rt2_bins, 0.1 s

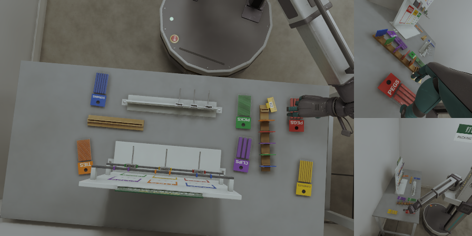R 461 427 797, -8 -2 -100, 32 -95 0, 69, tips 15 5 122, 24 90 123, 6 89 123, -9 32 78, -18 32 70. Base. Camera 757 50 2066, -9 -3 -99, -34 94 0

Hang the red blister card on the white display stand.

0 129 127 124 128 128 128 66 128 128 128 128 128 128 128 128 128 128 128 128 128 128 128 128 128 128
